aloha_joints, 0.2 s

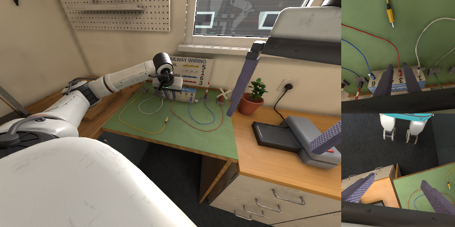R joints 130 10 -93 84 -51 98 -104, 372 9 279, 0 0 -100, 0 100 0, 128. L joints 63 63 -53 106 -125 91 -120, 553 404 82, 46 22 -86, -43 90 0, 27. Torso joints 322. Camera 134 55 439, 57 49 -66, 65 -76 0
[1.101, 1.098, -0.917, 1.850, -2.185, 1.586, -2.099, 0.21, 2.271, 0.173, -1.619, 1.471, -0.888, 1.707, -1.812, 1.00, 0.322]

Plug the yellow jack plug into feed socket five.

[1.053, 1.157, -0.917, 2.054, -2.177, 1.660, -1.918, 0.21, 2.271, 0.173, -1.619, 1.472, -0.889, 1.707, -1.812, 1.00, 0.322]
